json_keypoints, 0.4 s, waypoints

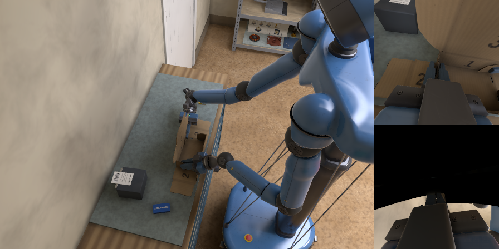R 533 -88 45, -8 93 -35, -99 -10 -3, 7. L 493 88 56, 86 1 -52, 1 -100 0, 13. Base. Camera 280 836 1336, 16 -60 -78, -97 -26 0
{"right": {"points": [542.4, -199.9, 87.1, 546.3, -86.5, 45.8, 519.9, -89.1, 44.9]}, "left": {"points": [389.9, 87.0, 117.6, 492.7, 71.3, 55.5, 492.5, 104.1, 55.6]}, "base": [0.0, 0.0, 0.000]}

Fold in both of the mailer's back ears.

{"right": {"points": [540.9, -198.0, 81.7, 540.7, -85.2, 39.7, 520.8, -87.2, 39.2]}, "left": {"points": [392.2, 86.4, 117.2, 494.9, 77.1, 55.1, 494.8, 97.3, 55.1]}, "base": [-0.6, -0.4, 0.000]}
